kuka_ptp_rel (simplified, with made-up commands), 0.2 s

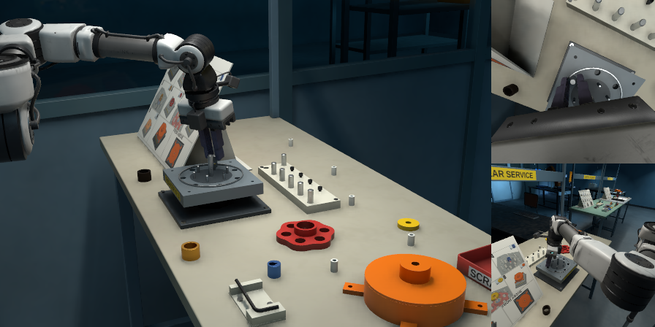R joints -84 103 87 122 -91 -82 -74, 659 177 96, 18 12 -98, 57 -82 0, 17. Torso joints 621. Base. Camera 266 -966 490, 36 87 -33, 92 -39 -3

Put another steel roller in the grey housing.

PTP_REL {A1 1.37, A2 0.63, A3 -0.91, A4 -2.53, A5 -1.61, A6 -0.91, A7 1.20}
SET_torso({t1 0.9})
